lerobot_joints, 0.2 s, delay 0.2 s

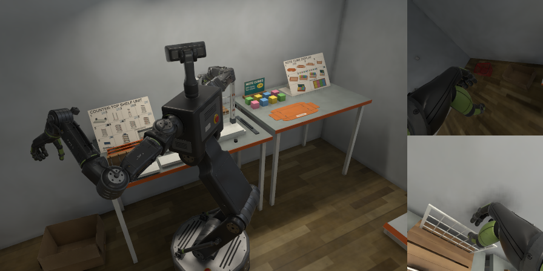R joints 47 85 -60 45 100 -32 -5, 397 -809 950, 11 -10 -99, 78 -61 15, 23, tips 15 28 124, 24 66 125, 6 65 125, -10 41 66, -21 39 59. L joints 113 97 -76 110 80 -87 26, 378 502 1194, 9 2 -100, -96 -26 -9, 56, tips 15 -11 124, 21 -82 125, 4 -83 125, -13 -82 122, -27 -85 109. Torso joints 453. Base. Camera -597 976 1798, 43 -73 -53, -88 -47 -7
{"right_j1.pos": 46.9, "right_j2.pos": 84.7, "right_j3.pos": -60.3, "right_j4.pos": 45.5, "right_j5.pos": 99.7, "right_j6.pos": -32.4, "right_j7.pos": -4.7, "right_grip.pos": 23, "right_thumb_x.pos": 14.7, "right_thumb_y.pos": 27.9, "right_thumb_z.pos": 124.2, "right_index_x.pos": 23.7, "right_index_y.pos": 65.7, "right_index_z.pos": 125.3, "right_middle_x.pos": 6.3, "right_middle_y.pos": 65.2, "right_middle_z.pos": 125.3, "right_ring_x.pos": -9.9, "right_ring_y.pos": 40.6, "right_ring_z.pos": 66.0, "right_little_x.pos": -21.0, "right_little_y.pos": 38.8, "right_little_z.pos": 59.5, "left_j1.pos": 112.8, "left_j2.pos": 96.7, "left_j3.pos": -76.4, "left_j4.pos": 110.4, "left_j5.pos": 80.4, "left_j6.pos": -87.2, "left_j7.pos": 26.3, "left_grip.pos": 59, "left_thumb_x.pos": 14.8, "left_thumb_y.pos": -10.9, "left_thumb_z.pos": 124.2, "left_index_x.pos": 20.8, "left_index_y.pos": -82.0, "left_index_z.pos": 125.0, "left_middle_x.pos": 4.1, "left_middle_y.pos": -82.7, "left_middle_z.pos": 125.3, "left_ring_x.pos": -12.7, "left_ring_y.pos": -82.4, "left_ring_z.pos": 122.0, "left_little_x.pos": -27.4, "left_little_y.pos": -84.6, "left_little_z.pos": 109.3, "t1.pos": 452.5, "forward.pos": 0.0, "left.pos": 0.0, "turn_left.pos": 0.0}

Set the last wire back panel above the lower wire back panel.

{"right_j1.pos": 44.7, "right_j2.pos": 82.2, "right_j3.pos": -60.3, "right_j4.pos": 42.5, "right_j5.pos": 103.3, "right_j6.pos": -29.1, "right_j7.pos": -7.7, "right_grip.pos": 23, "right_thumb_x.pos": 14.6, "right_thumb_y.pos": 28.0, "right_thumb_z.pos": 124.2, "right_index_x.pos": 23.7, "right_index_y.pos": 66.1, "right_index_z.pos": 125.7, "right_middle_x.pos": 6.1, "right_middle_y.pos": 65.8, "right_middle_z.pos": 125.5, "right_ring_x.pos": -9.9, "right_ring_y.pos": 40.6, "right_ring_z.pos": 66.1, "right_little_x.pos": -20.7, "right_little_y.pos": 38.8, "right_little_z.pos": 59.5, "left_j1.pos": 112.8, "left_j2.pos": 96.6, "left_j3.pos": -76.4, "left_j4.pos": 110.4, "left_j5.pos": 80.4, "left_j6.pos": -87.2, "left_j7.pos": 26.4, "left_grip.pos": 59, "left_thumb_x.pos": 14.9, "left_thumb_y.pos": -10.4, "left_thumb_z.pos": 124.4, "left_index_x.pos": 20.8, "left_index_y.pos": -82.5, "left_index_z.pos": 125.1, "left_middle_x.pos": 3.7, "left_middle_y.pos": -83.2, "left_middle_z.pos": 125.0, "left_ring_x.pos": -12.7, "left_ring_y.pos": -81.8, "left_ring_z.pos": 121.9, "left_little_x.pos": -27.5, "left_little_y.pos": -84.8, "left_little_z.pos": 108.8, "t1.pos": 452.5, "forward.pos": 0.0, "left.pos": 0.0, "turn_left.pos": 0.0}
